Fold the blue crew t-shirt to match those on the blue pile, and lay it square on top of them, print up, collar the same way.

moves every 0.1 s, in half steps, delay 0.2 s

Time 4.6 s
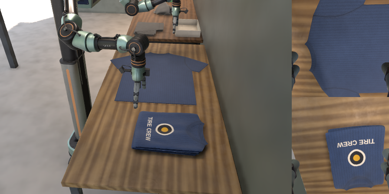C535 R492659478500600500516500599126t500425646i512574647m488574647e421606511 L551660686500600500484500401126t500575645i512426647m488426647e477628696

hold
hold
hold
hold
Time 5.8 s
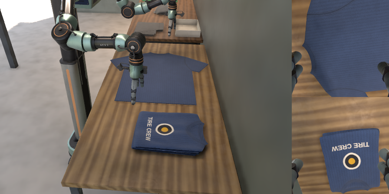C535 R489661486500600500518500598121t500431646i512569647m488569647e414605510 L545665685502600499471500404121t500569646i512431647m488431647e470632697

R481506554501504499500i500499498m500499498 L459528508497520497500t500501498
R481506554500504500500t500495499i500504499m500504499 L456528505499522499500t500505497i500498498m500498498
R480508556501506501500t500512501i500492501m500492501 L453528508500522497500t500500499i500501499m500501499
R480508558t500504499i500496499m500496499 L452528507498522496500t500494501i500506501m500506501
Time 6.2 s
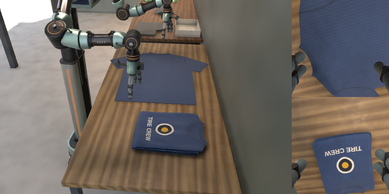C535 R486662496500600500521500598110t500436646i512563647m488563647e408603509 L537671686503600497457499410111t500564646i512436647m488436647e461636700

R479510560501504499500t500502498i500498499m500498499 L451528508497524497500t500497500i500502500m500502500
R479512560501506499500t500499498i500499499m500499499 L449528507497526497500t500495500i500503500m500503500
R479516560500506500500i500497500m500497500 L445530508497528497500t500486501i500510501m500510501
R481518560500506500500t500502500i500496500m500496500 L445530508497526497500t500499499i500503499m500503499
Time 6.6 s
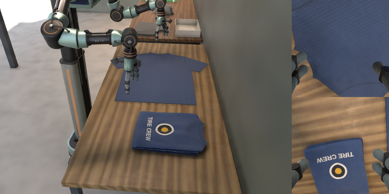C535 R482665510500600500526500597102t500440646i512560647m488560647e402603509 L526678687505600495440499420104t500560646i512440647m488440647e447640704

R479520560500506500500t500504500i500496500m500496500 L445530508497528497500t500501499i500503499m500503499
R479522560500506500500i500496500m500496500 L442530508498528496500t500503499i500502499m500502499
R479524560500506500500i500496500m500496500 L439530505500528497500t500499500i500504500m500504500
R480524558t500506500i500496500m500496500 L438528507500526500500t500496500i500505500m500505500
